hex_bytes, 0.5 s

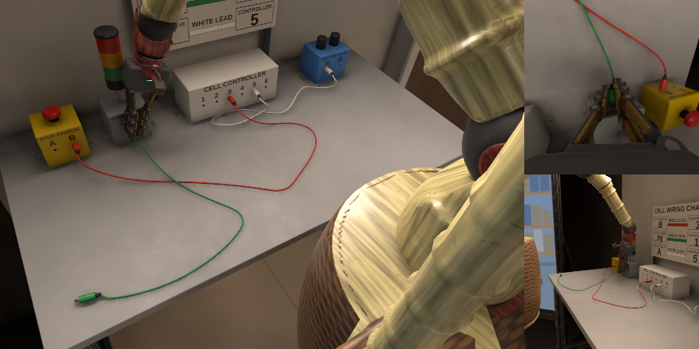R -267 666 755, -27 95 -16, -81 -31 -49, 13. Base. Camera 729, 5 73 68, 100 -7 0

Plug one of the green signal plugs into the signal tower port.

8078007FA8007FA7FDC9E800800800
